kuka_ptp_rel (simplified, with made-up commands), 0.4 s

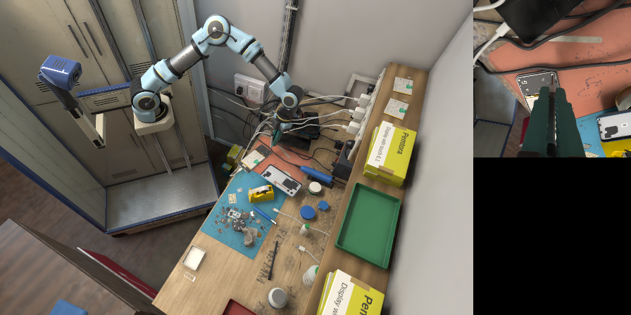R joints -1 53 -45 86 -153 -65 -58, 648 -411 77, -24 -5 -97, 18 -98 1, 7. Torso joints 590. Camera 317 -1052 970, 14 56 -82, 96 -28 -3

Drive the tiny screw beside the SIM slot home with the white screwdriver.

PTP_REL {A1 0.44, A2 1.01, A3 -0.40, A4 -0.61, A5 1.43, A6 -1.01, A7 3.15}
GRIP(0.0)
